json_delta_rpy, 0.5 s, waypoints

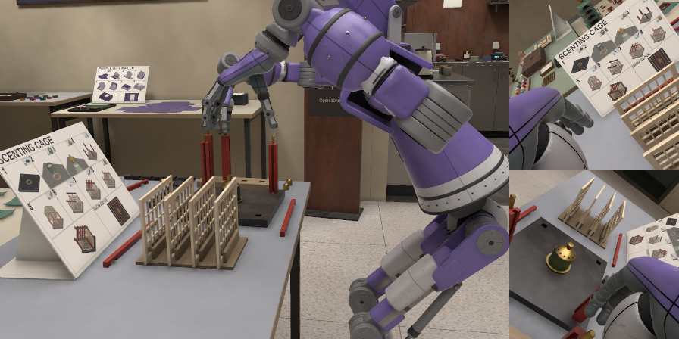R 559 -226 195, 0 0 -100, 9 100 0, 37, tips 15 21 125, 24 73 125, 6 73 125, -10 40 66. L 368 440 325, 0 0 -100, -100 0 0, 96, tips 15 12 123, 21 -106 124, 4 -106 125, -13 -107 122. Base. Camera 177 1373 481, 17 -95 -25, -98 -17 -2

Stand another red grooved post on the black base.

{"right": {"position": {"x": -1.0, "y": 0.2, "z": -39.0}, "rotation": {"roll": 0.0, "pitch": -0.1, "yaw": 0.0}, "grip": 0.26, "thumb": {"thumb_x": 0.0, "thumb_y": 7.0, "thumb_z": 0.0}, "index": {"index_x": 0.0, "index_y": -5.0, "index_z": 0.0}, "middle": {"middle_x": 0.0, "middle_y": -5.0, "middle_z": 0.0}, "ring": {"ring_x": 0.0, "ring_y": 0.0, "ring_z": 0.1}}, "left": {"position": {"x": 0.1, "y": -0.1, "z": 0.1}}}
